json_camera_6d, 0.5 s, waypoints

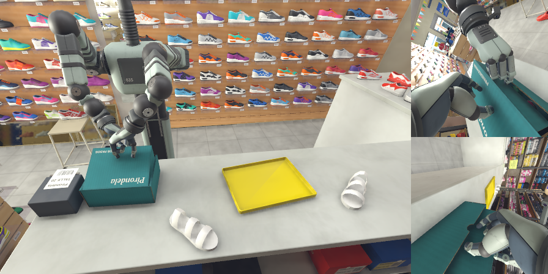R -308 64 731, 4 100 -5, 100 -4 4, 24, tips 13 14 105, 13 64 105, 6 36 62, -8 34 55. L -275 62 669, 1 89 46, 100 -4 5, 24, tips 11 -14 104, 12 -65 105, 6 -36 62, -8 -34 55. Base. Camera 586, -1 -81 -59
{"right": {"position": [-0.308, 0.064, 0.731], "rotation": [-0.040, 0.056, 0.998, 0.998, -0.040, 0.042], "gripper": 0.024, "thumb": [0.013, 0.014, 0.105], "index": [0.013, 0.064, 0.105], "middle": [0.006, 0.036, 0.062], "ring": [-0.008, 0.034, 0.055]}, "left": {"position": [-0.275, 0.062, 0.669], "rotation": [-0.066, -0.462, 0.885, 0.998, -0.037, 0.055], "gripper": 0.024, "thumb": [0.011, -0.014, 0.104], "index": [0.012, -0.065, 0.105], "middle": [0.006, -0.036, 0.062], "ring": [-0.008, -0.034, 0.055]}, "base": [0.000, 0.000, 0.000]}

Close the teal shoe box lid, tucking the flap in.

{"right": {"position": [-0.321, 0.038, 0.745], "rotation": [-0.040, 0.037, 0.999, 0.998, -0.038, 0.041], "gripper": 0.016, "thumb": [0.013, 0.019, 0.105], "index": [0.013, 0.060, 0.106], "middle": [0.006, 0.036, 0.062], "ring": [-0.008, 0.034, 0.055]}, "left": {"position": [-0.275, 0.063, 0.669], "rotation": [-0.066, -0.464, 0.883, 0.998, -0.037, 0.055], "gripper": 0.024, "thumb": [0.015, -0.014, 0.104], "index": [0.013, -0.064, 0.105], "middle": [0.006, -0.036, 0.062], "ring": [-0.008, -0.034, 0.055]}, "base": [0.000, 0.000, 0.000]}
